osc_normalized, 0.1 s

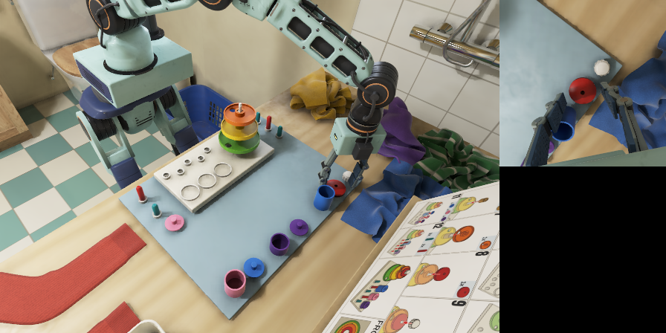R 661 183 46, -1 1 -100, 63 78 0, 68. Base. Camera 839 -351 634, -46 50 -74, 70 71 4

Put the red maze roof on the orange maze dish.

[0.000, -0.002, -0.024, 0.000, 0.000, 0.000, 0.02, 0.000, 0.000, 0.000]
